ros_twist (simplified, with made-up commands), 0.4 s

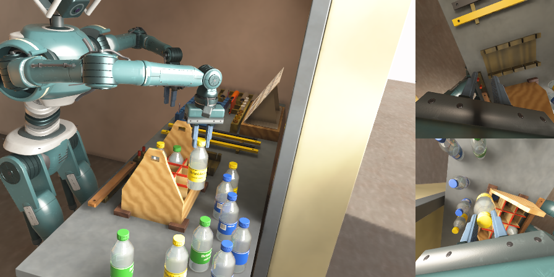R 582 -112 1061, 0 0 -100, -87 -49 0, 29. L 323 360 1005, 0 0 -100, 86 -51 0, 32. Base. Camera 801 -1150 1539, -17 90 -40, 96 24 12

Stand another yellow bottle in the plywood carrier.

right_twist: {linear: {x: -0.199, y: 0.108, z: -0.008}, angular: {x: 0.00, y: 0.00, z: 0.00}}
right_gripper: {position: 0.023}
left_twist: {linear: {x: 0.000, y: 0.000, z: 0.000}, angular: {x: 0.00, y: 0.00, z: 0.00}}
left_gripper: {position: 0.032}
cmd_vel: {linear: {x: 0.000, y: 0.000}, angular: {z: 0.000}}
